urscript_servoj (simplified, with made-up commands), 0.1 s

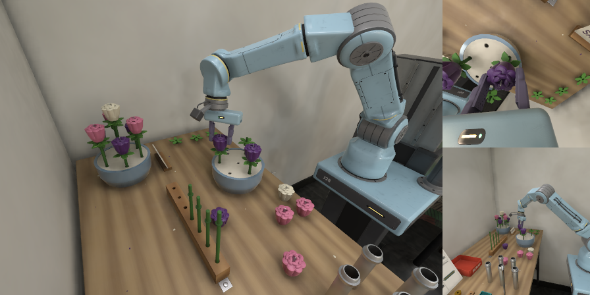R joints -3 43 -50 86 23 81 59, 590 -221 159, 14 13 -98, 65 -76 0, 44. Torso joints 503. Base. Camera 870 260 482, -45 -71 -54, -85 52 3
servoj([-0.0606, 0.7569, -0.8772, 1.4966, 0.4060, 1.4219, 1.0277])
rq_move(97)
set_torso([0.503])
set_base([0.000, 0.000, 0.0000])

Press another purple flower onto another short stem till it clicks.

servoj([-0.0657, 0.7671, -0.8762, 1.5091, 0.4226, 1.3950, 1.0289])
rq_move(119)
set_torso([0.502])
